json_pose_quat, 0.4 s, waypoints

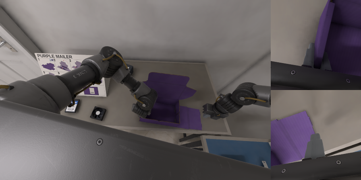R 431 -363 855, 2 1 -100, -4 -100 -1, 0. L 393 41 824, 37 4 -93, 8 -100 -1, 9. Base. Camera 113 16 1551, 49 12 -86, 24 -97 0
{"right": {"position": [0.431, -0.363, 0.855], "rotation": [0.006, -1.000, 0.023, -0.009], "gripper": 0.000}, "left": {"position": [0.393, 0.041, 0.824], "rotation": [0.011, -0.982, -0.037, -0.186], "gripper": 0.009}, "base": [0.000, 0.000, 0.000]}

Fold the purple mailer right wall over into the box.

{"right": {"position": [0.434, -0.370, 0.822], "rotation": [0.000, -0.999, -0.040, -0.011]}, "left": {"position": [0.396, 0.042, 0.815], "rotation": [0.016, -0.978, -0.039, -0.206], "gripper": 0.000}}
